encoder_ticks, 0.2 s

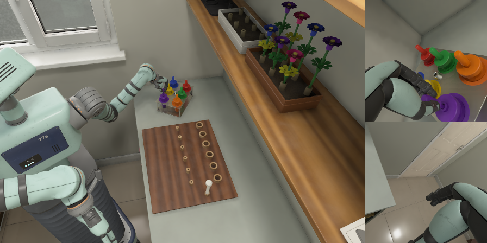R joints 126 34 -99 95 -115 79 -114, 480 38 364, 0 0 -100, 100 0 0, 81, tips 13 -10 103, 18 89 104, 3 90 105. L joints -25 18 94 112 59 -112 48, -100 691 149, 0 2 -100, 11 -99 -2, 6, tips 13 -29 104, 18 -46 105, 3 -49 106. Torso joints 339. Base. Camera 800 37 1096, -50 45 -74, 66 75 1
3482,2438,922,3128,738,2952,756,81,13,-10,103,18,89,104,3,90,105,1762,2250,3118,3318,2722,779,2598,6,13,-29,104,18,-46,105,3,-49,106,339,0,0,2048

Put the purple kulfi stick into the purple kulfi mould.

3482,2438,922,3128,738,2952,756,81,13,-10,103,18,89,104,3,90,105,1767,2235,3109,3311,2697,814,2578,0,13,-36,102,18,-43,104,4,-46,104,340,0,0,2048
